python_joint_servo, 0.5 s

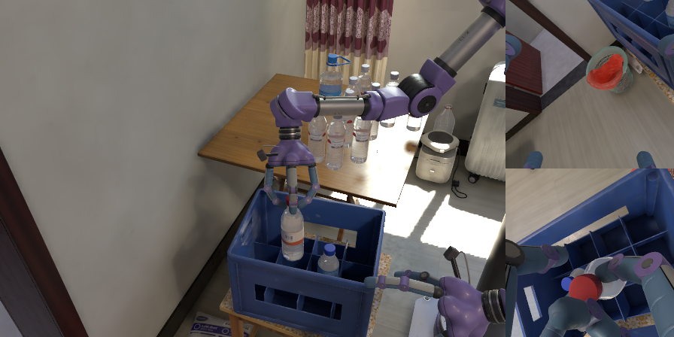R joints 34 4 67 70 -110 145, 716 -163 842, 16 51 -85, -27 -80 -53, 2, tips 0 -47 179, 21 1 173, 0 -26 113, -21 1 173. L joints -2 20 99 74 -60 61, 638 237 836, 66 -52 -54, -60 -80 2, 195, tips 0 110 179, 110 0 179, 0 -110 179, -110 0 179. Camera 1063 704 1674, -21 -77 -60, -95 30 -5
right.servo_j([0.594, 0.072, 1.162, 1.221, -1.925, 2.537])
right.gripper.move(0.002)
right.move_thumb(0.000, -0.047, 0.179)
right.move_index(0.021, 0.001, 0.173)
right.move_middle(0.000, -0.026, 0.113)
right.move_ring(-0.021, 0.001, 0.173)
left.servo_j([-0.030, 0.349, 1.724, 1.298, -1.049, 1.064])
left.gripper.move(0.195)
left.move_thumb(0.000, 0.110, 0.179)
left.move_index(0.110, 0.000, 0.179)
left.move_middle(0.000, -0.110, 0.179)
left.move_ring(-0.110, 0.000, 0.179)

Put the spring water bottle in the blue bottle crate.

right.servo_j([0.583, 0.064, 1.138, 1.192, -1.883, 2.496])
right.move_index(0.007, -0.001, 0.165)
right.move_middle(0.000, -0.026, 0.114)
right.move_ring(-0.007, 0.000, 0.164)
left.servo_j([-0.030, 0.350, 1.724, 1.301, -1.049, 1.063])
